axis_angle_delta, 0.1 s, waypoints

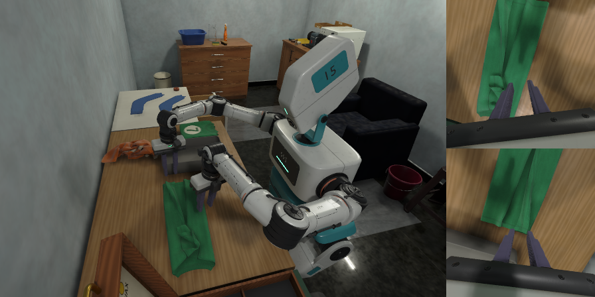R 566 -202 877, 6 1 -100, 98 19 6, 31. L 459 31 886, 12 -10 -99, -92 -38 -8, 35. Base. Camera 567 648 1592, -22 -78 -58, -97 25 2

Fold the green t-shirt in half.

right position: 0.5 0.0 0.0; rotation: -0.02 0.10 1.00 7.5
left position: 0.1 -1.9 0.0; rotation: -0.52 -0.25 0.82 0.6
base: 0.0 0.0 0.0
